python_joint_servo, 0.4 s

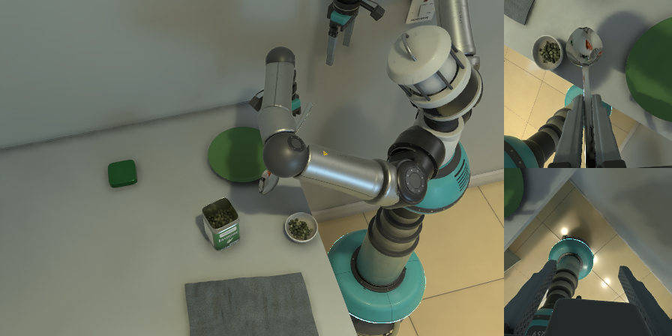R joints 145 34 -112 99 -45 96 -122, 333 -106 256, 0 0 -100, 0 -100 0, 80. L joints 127 39 -111 106 125 -107 -40, 313 176 155, -27 24 -93, 94 -16 -31, 10. Torso joints 191. Camera -71 867 1160, 34 -47 -81, -82 -57 -1
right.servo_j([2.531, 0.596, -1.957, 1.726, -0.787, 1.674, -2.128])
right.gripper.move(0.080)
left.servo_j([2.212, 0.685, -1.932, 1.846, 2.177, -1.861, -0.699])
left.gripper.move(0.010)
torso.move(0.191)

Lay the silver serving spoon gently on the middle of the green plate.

right.servo_j([2.529, 0.598, -1.958, 1.730, -0.789, 1.671, -2.128])
left.servo_j([2.169, 0.393, -2.113, 1.681, 1.904, -1.769, -0.646])
left.gripper.move(0.000)
torso.move(0.193)
